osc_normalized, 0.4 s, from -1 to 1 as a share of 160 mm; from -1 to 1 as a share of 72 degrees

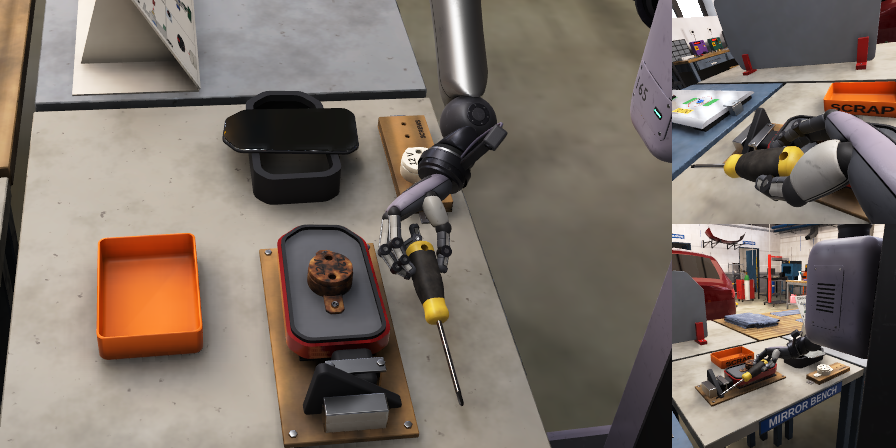R 358 9 102, -4 86 -50, 100 5 1, 26, tips 12 17 104, 20 56 105, 5 57 105, -8 35 48. Base. Camera 665 871 969, -17 -73 -67, -98 18 6

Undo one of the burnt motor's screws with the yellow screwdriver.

[0.262, -0.238, 0.445, -0.228, -0.026, 0.013, 0.73, -0.001, 0.029, -0.013, 0.001, -0.016, -0.009, 0.000, -0.006, -0.006, 0.000, 0.007, -0.006, 0.000, 0.000, 0.000]
